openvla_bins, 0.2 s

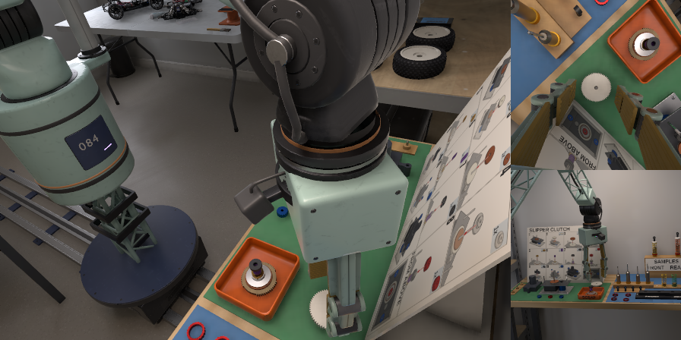R 97 158 428, 15 75 65, -15 -63 76, 70. Camera 475, -15 -75 -65

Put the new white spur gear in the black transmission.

129 130 130 128 128 128 101
